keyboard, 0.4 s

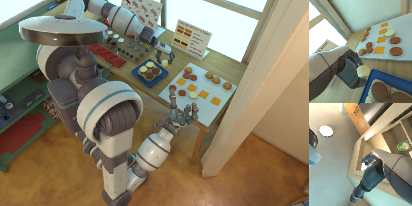R 74 690 471, -3 -91 42, 44 -39 -81, 119, tips 21 -14 152, 30 130 154, 6 130 154. L 24 1062 1063, 0 100 0, -100 0 -2, 46, tips 21 -25 153, 34 -92 154, 9 -92 155. Base. Camera 1998, -4 83 55, 100 5 0

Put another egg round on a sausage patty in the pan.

L> a54 f3 s17 e4 x1
